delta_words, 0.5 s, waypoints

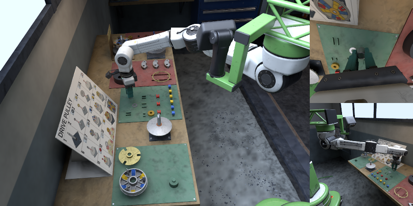R -166 854 996, 0 100 0, -34 0 94, 23. Base. Camera 914, -3 68 73, 100 4 0

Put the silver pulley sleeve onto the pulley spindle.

R right 105 up 97 near 152 ccw 19 close 10 B500500500
